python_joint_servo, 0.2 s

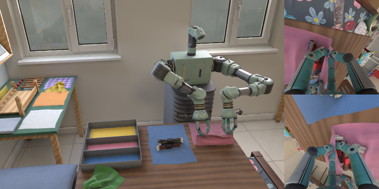R joints 111 16 -127 115 -135 68 137, 529 -60 72, 48 2 -88, -61 72 -32, 6, tips 0 -3 144, 11 8 148, -13 10 148. L joints 84 32 -91 116 -158 104 96, 540 113 75, 48 0 -88, 63 69 35, 3, tips 0 2 146, 10 -9 147, -12 -8 142. Torso joints 242. Base. Camera 1656 -543 973, -88 10 -47, 12 99 -2
right.servo_j([1.943, 0.273, -2.215, 2.004, -2.358, 1.195, 2.384])
right.gripper.move(0.006)
right.move_thumb(0.000, -0.003, 0.144)
right.move_index(0.011, 0.008, 0.148)
right.move_middle(-0.013, 0.010, 0.148)
left.servo_j([1.471, 0.560, -1.583, 2.025, -2.750, 1.821, 1.679])
left.gripper.move(0.003)
left.move_thumb(0.000, 0.002, 0.146)
left.move_index(0.010, -0.009, 0.147)
left.move_middle(-0.012, -0.008, 0.142)
torso.move(0.242)
base.move(0.000, 0.000, 0.000)

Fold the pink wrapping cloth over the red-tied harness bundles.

right.servo_j([1.939, 0.248, -2.249, 2.122, -2.564, 1.293, 2.551])
right.gripper.move(0.000)
right.move_thumb(0.000, -0.001, 0.143)
right.move_index(0.010, 0.006, 0.147)
right.move_middle(-0.010, 0.006, 0.147)
left.servo_j([1.491, 0.574, -1.680, 2.152, -2.883, 1.830, 1.819])
left.gripper.move(0.005)
left.move_thumb(0.000, -0.014, 0.136)
left.move_index(-0.011, 0.006, 0.132)
left.move_middle(-0.004, -0.002, 0.138)
